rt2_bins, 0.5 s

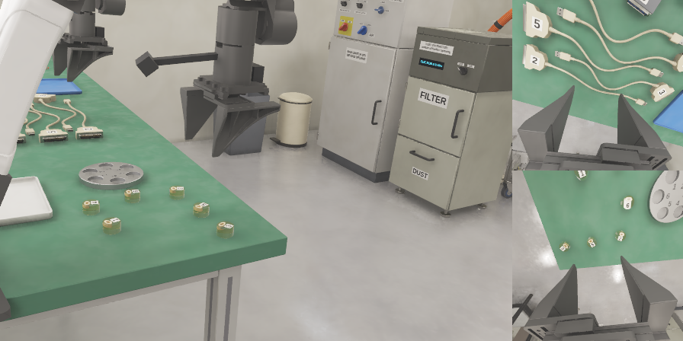R 399 -293 118, 0 4 -100, 3 100 4, 75. L 398 292 110, -6 -1 -100, -3 100 -1, 75. Camera -5 -890 348, 61 71 -35, 77 -63 8

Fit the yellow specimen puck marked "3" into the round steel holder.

0 128 126 128 128 127 143 19 128 128 128 128 128 128 0
